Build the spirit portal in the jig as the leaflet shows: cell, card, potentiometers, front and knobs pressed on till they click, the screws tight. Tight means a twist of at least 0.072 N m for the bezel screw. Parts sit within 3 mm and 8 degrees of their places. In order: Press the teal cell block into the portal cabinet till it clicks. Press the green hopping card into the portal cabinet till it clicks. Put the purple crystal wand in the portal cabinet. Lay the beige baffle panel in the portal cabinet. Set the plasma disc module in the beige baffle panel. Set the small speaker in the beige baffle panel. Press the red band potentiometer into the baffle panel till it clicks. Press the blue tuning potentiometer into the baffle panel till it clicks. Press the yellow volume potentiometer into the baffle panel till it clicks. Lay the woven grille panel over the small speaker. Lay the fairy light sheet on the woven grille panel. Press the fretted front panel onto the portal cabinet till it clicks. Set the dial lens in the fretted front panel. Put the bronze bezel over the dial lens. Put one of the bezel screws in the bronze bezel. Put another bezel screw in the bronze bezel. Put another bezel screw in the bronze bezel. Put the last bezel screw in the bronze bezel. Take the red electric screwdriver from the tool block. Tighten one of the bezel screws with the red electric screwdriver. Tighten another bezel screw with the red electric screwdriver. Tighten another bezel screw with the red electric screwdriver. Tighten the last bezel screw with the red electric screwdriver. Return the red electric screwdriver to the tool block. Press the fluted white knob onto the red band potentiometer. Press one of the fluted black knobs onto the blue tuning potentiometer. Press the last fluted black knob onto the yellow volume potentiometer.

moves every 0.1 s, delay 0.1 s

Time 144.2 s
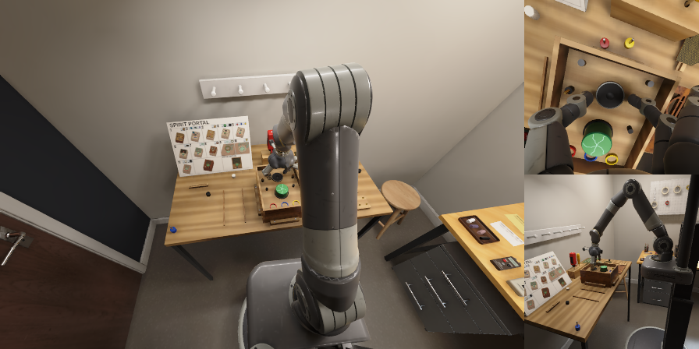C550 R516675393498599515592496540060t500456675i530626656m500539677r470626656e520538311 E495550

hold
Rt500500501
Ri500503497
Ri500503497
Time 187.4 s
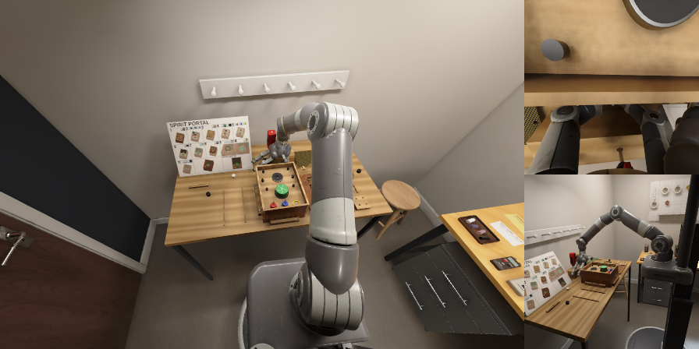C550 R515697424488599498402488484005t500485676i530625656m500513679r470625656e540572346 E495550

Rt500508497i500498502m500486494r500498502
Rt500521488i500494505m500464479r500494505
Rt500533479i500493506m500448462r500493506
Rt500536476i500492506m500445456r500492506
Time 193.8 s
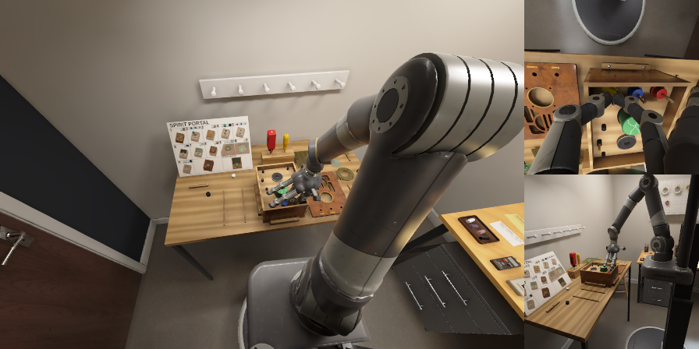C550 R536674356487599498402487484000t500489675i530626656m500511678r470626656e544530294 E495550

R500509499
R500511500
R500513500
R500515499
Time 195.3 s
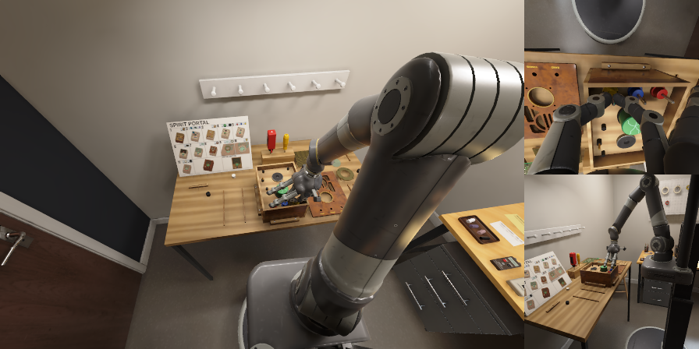C550 R536673355487599498402487485000t500489675i530626656m500511677r470626656e544530292 E495550

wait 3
R500500500
R500501500
R500501500
hold
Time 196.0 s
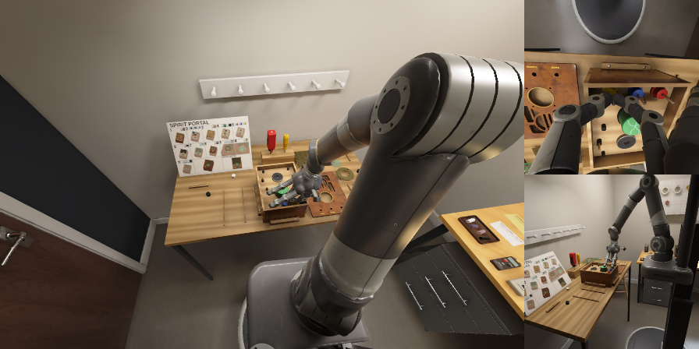C550 R536674355487599498402487484000t500489675i530626656m500511677r470626656e544530293 E495550

hold
Rt500528484m500456471
Rt500510496m500483493
Rt500499500m500501500
Rt500498500m500502500
Rt500497499m500503499
Rt500496499m500503499
Rt500494500i500499501m500504500r500499500
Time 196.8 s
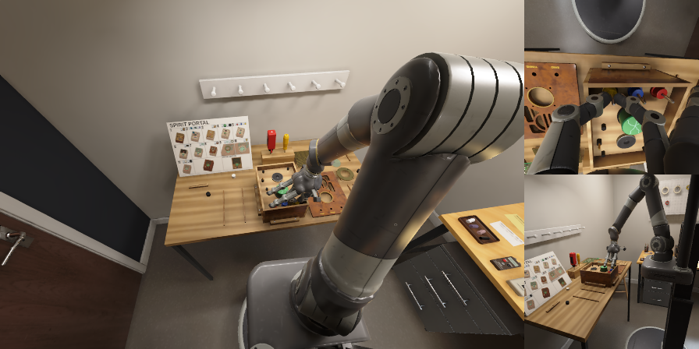C550 R536674355487599498402487484004t500486675i530626656m500514678r470626656e544530293 E495550

hold
Rt500496501
R500496500r500504497
R500491500r500505496
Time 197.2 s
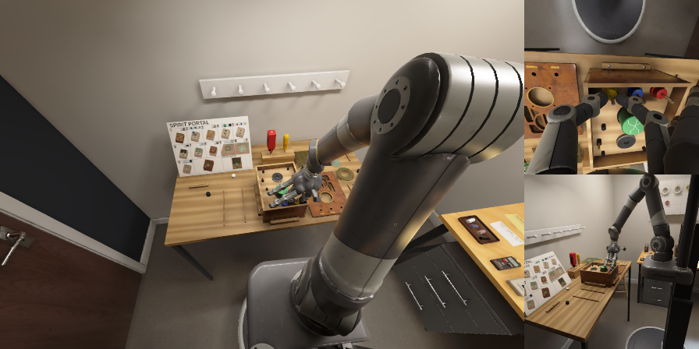C550 R536674355487599498402487484013t500481675i530625656m500517678r470621661e544530293 E495550

R500485500
R500481500r500501499
R500482500
R500486500
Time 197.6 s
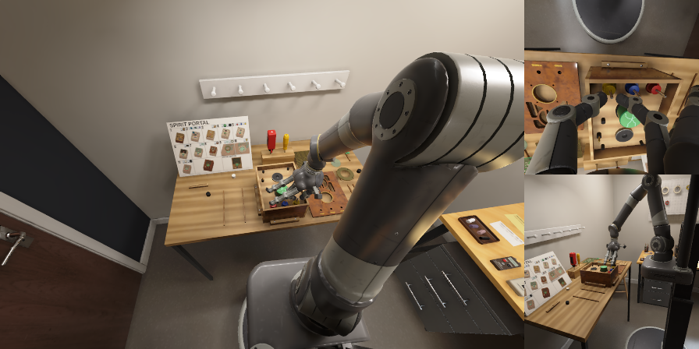C550 R536668355487599499402487484014t500480675i530625657m500518678r470624658e542528288 E495550

R500493500
R500498500
hold
hold
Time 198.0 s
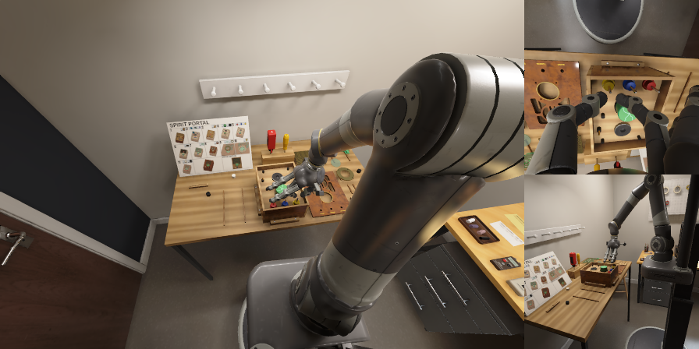C550 R535664355487599499402487484014t500480675i530625657m500518678r470623658e540527285 E495550

hold
Rr500502498
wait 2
Rt500496502m500504502
Rt500478507m500521506
Rt500457508m500547506
Rt500439501m500562500
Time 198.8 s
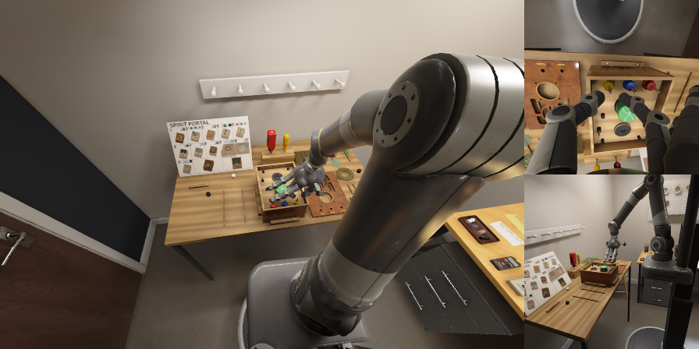C550 R535664355487599498402487484034t500471680i530625657m500529682r470623659e540527285 E495550

Rt500444494m500554494
Rt500462492m500532493
Rt500479494
hold
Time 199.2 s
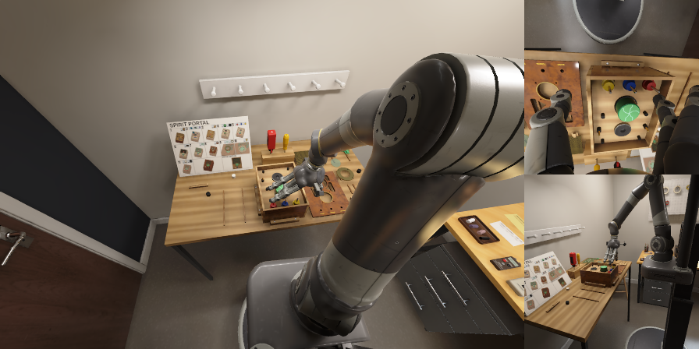C550 R535664355487599498402487484152t500413678i530625657m500588679r470623659e540527285 E495550

hold
R503500505500504500500t500508499m500492499r500502498
R505500510499508500500t500512500m500489500
R506500513499510500500t500511499m500489499
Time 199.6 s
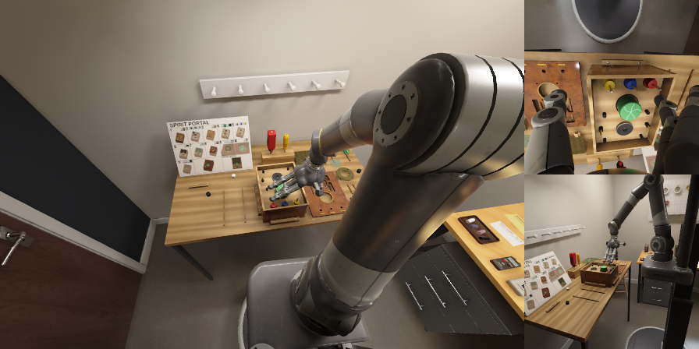C550 R536664357487599499402487489150t500412677i530625657m500585679r470622659e541527286 E495550

R507500514500511500500t500509499m500489500
R507500514500511500500t500508499m500489500
R506500514500511500500t500508500m500488500
R506501515500511500500t500507500m500489500
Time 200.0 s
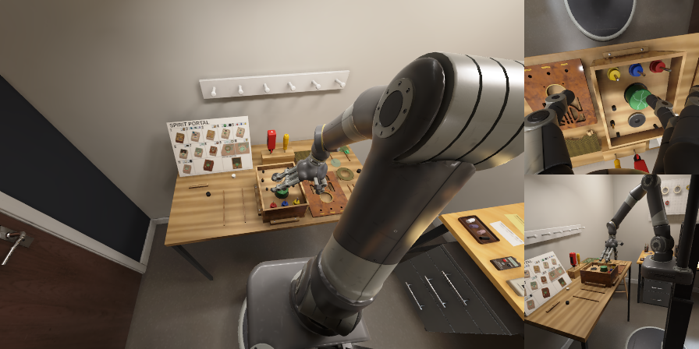C550 R539664363487599500401487505124t500423676i530625657m500571678r470622660e543529290 E495550

R506501515500511499500t500507500m500489500
R506500514500511499500t500507500m500488500
R506500514500511500500t500507499m500488500
R506501515500511500500t500508500m500488500
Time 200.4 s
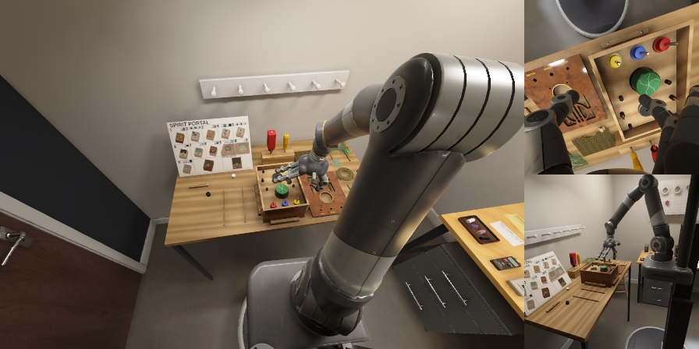C550 R542664370487599502403487522103t500431676i530625657m500557678r470622660e544530294 E495550

R506501515500511500500t500509500m500488496
R506502515500510500500t500509500m500488490
R506502515500511500500t500510499m500487484
R506502516499511500500t500510500m500489486
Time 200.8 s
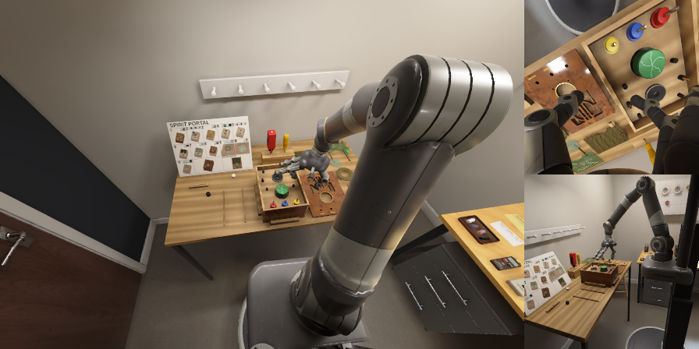C550 R544665376488599503408487538078t500440676i530625657m500541672r470622660e545532299 E495550

R506502516499511499500t500509500m500489491
R506502516500511499500t500511494m500490497
R505502516500511500500t500512489m500494499
R505503516500510500500t500512485m500494499
